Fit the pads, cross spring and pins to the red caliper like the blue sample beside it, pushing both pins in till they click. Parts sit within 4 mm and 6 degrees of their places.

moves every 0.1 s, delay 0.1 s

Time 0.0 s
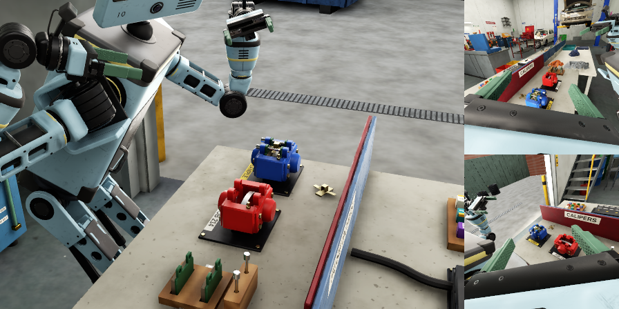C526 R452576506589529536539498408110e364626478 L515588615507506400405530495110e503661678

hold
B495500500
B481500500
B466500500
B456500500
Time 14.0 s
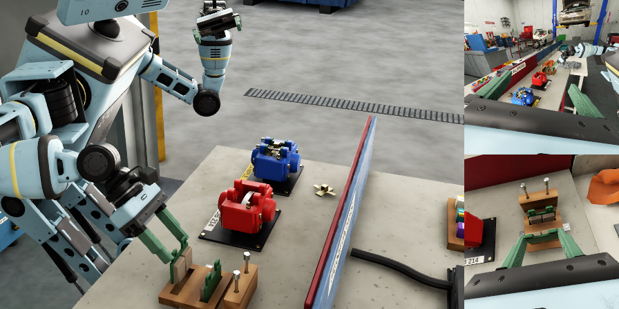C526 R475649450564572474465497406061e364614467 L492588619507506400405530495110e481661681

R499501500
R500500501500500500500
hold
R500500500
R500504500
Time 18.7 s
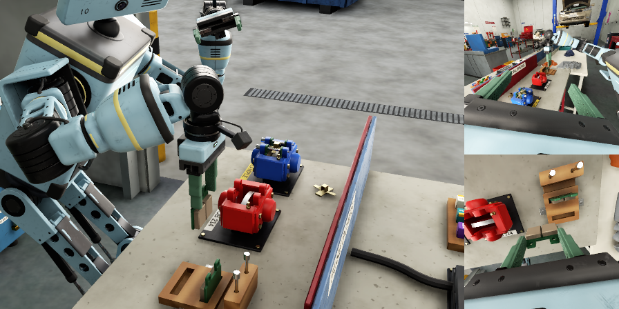C526 R489628468500600500465500406061e418601464 L492588619507506400405530495110e480661681

R527495548
R526499546
R523502541500500499500e525494514
R518503533e518491512
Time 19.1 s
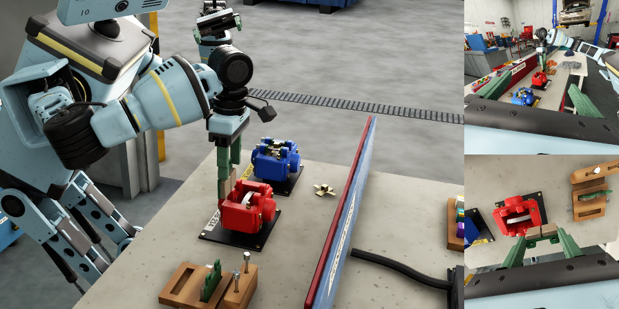C526 R500626487499600500465499406061e433598470 L492588619507506400405530495110e481661681

R512502522e512491509
R507501513
R503501506
R501500501
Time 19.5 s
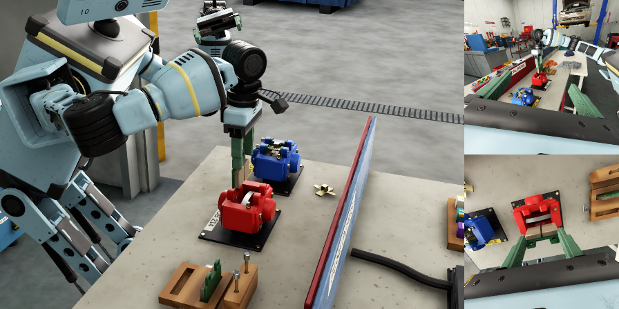C526 R507627501500600500465500406061e439595475 L492588619507506400405530495110e480661681

R500499500
hold
R500500500
R500505501500500501500
R500511501501500502500
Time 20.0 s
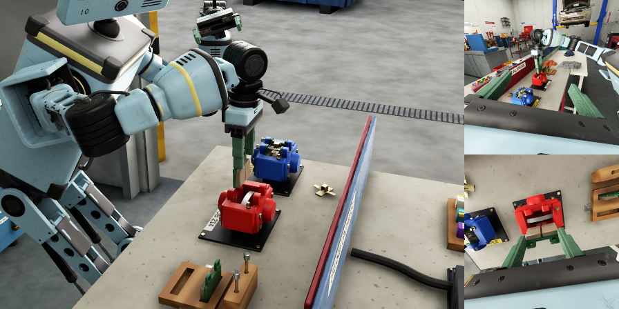C526 R508628501500600500465500406061e440595475 L492588619507506400405530495110e480661681

R499516501
R499519501
R499521501500499500500
R499521500
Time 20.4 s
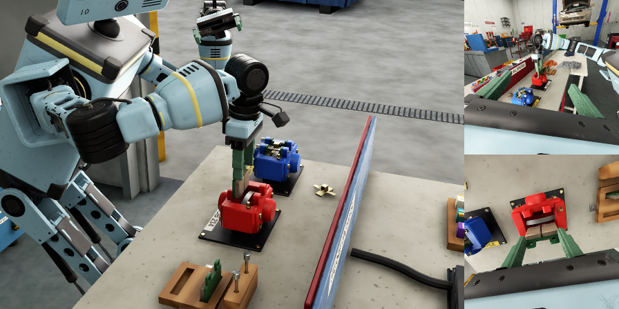C526 R507636502498600501465500406061e440598474 L492588619507506400405530495110e480661681

R499522500
R499521500
R500517500
R500511501
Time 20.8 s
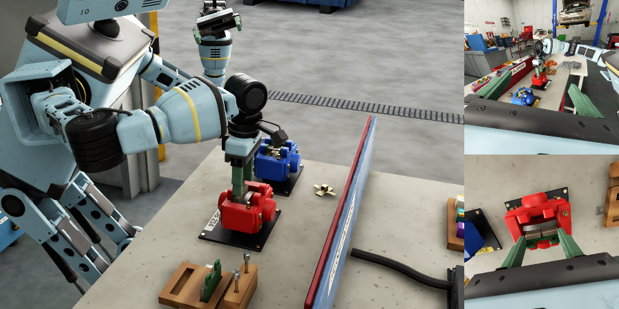C526 R507645502498600500465500406061e439602473 L492588619507506400405530495110e480661681

R500505501
hold
hold
R500501500500500500510
R500501500500500500507
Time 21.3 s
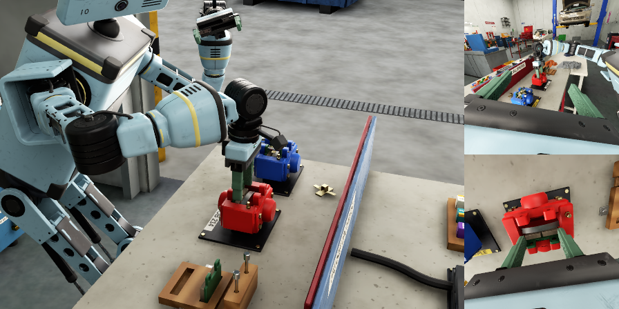C526 R507647502498600500465500406061e439603473 L492588619507506400405530495110e480661681

hold
hold
hold
hold
R500492500
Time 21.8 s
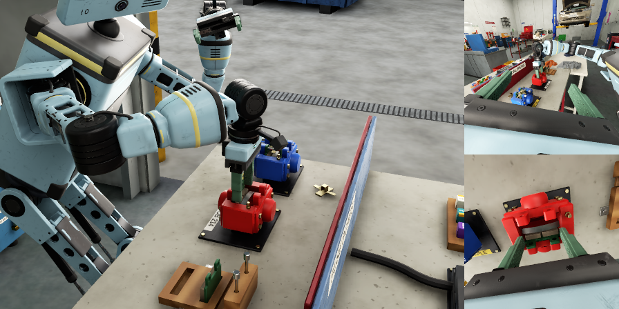C526 R507648502498600500465500406068e439603473 L492588619507506400405530495110e480661681

R500483499
R498471495499500499500e497486501
R495466488498500496512
R489476469496500488500
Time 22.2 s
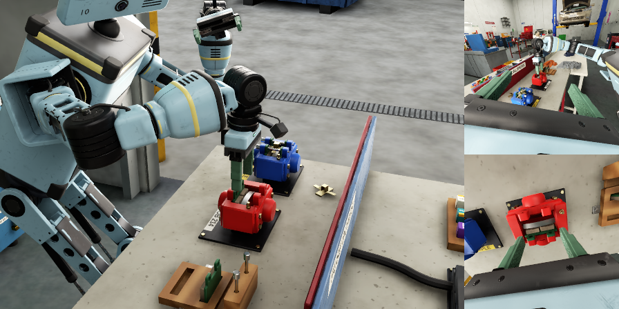C526 R507638500500600499466499406068e438600473 L492588619507506400405530495110e480661681

R484492451494500482500
R480501442493500479500
R480503442492500478500
R481503444492500479500
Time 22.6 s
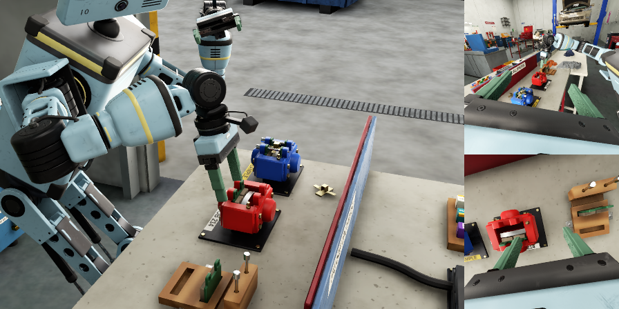C526 R499635479527596490465500406080e418602464 L492588619507506400405530495110e480661681

R482504446493500480500
R482511448494500482500
R484518453494500485500
R488521464496500489500e463510503
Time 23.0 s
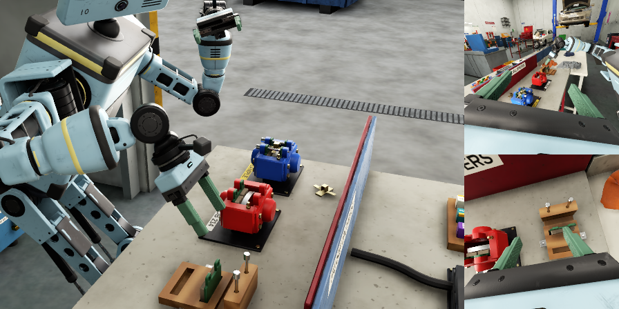C526 R491638455553582479464500407080e390609460 L492588619507506400405530495110e480661681

R491520474498500492500e476508503
R494516483499500495500e485504502
R497510490499500497500e492501501
R499505496e498501500
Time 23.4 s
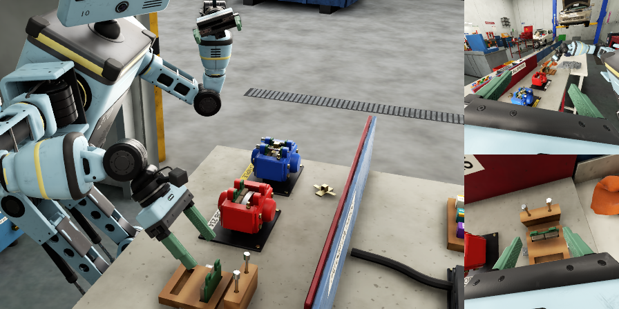C526 R487645445561575477464500407080e378613462 L492588619507506400405530495110e481661681

hold
hold
hold
R503505499500501500494
R506510498
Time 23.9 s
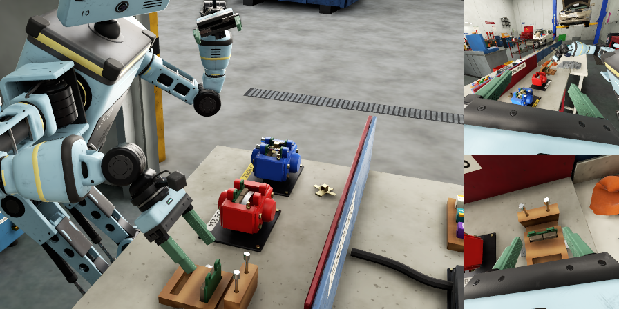C526 R487647444562575476464500407080e377613462 L492588619507506400405530495110e481661681

R507515498500500501500
R506518499
R504515499
R501510500
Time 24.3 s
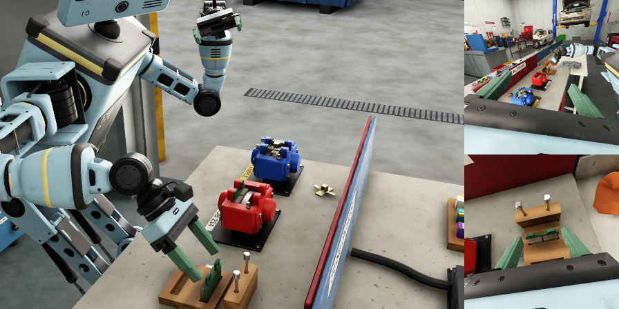C526 R490653443561575476464499407074e380613462 L492588619507506400405530495110e481661681

R500505501
R500502500
hold
R500500500
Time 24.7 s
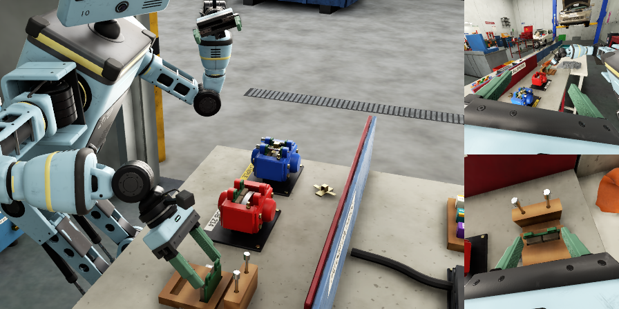C526 R490656443561575476464499407074e380613462 L492588619507506400405530495110e481661681

R500500500501500500476
hold
hold
hold
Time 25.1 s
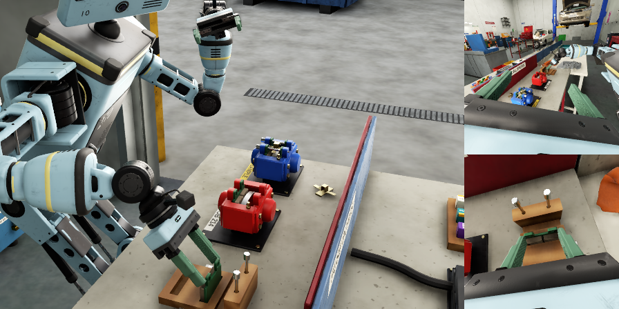C526 R490656443561575476464500407061e380613462 L492588619507506400405530495110e481661681

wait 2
R500492500
R500482500
R501466502
R503454508
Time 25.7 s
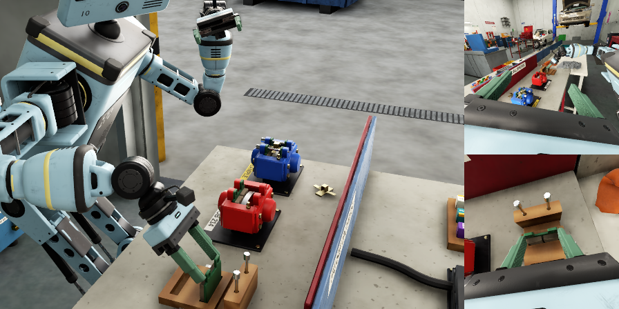C526 R490652443561576477464500407061e380612462 L492588619507506400405530495110e481661681

R509453524
R515459539
R519470550499500499500
R520480555e533491498
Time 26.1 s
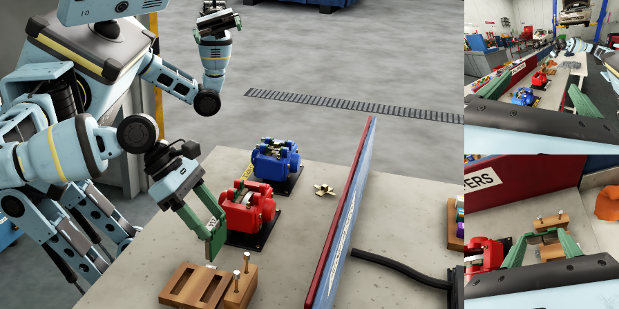C526 R494633453561576476464500407061e386611461 L492588619507506400405530495110e481661681

R520488555e535488500 Le498500500
R520492554
R519497552
R518501550
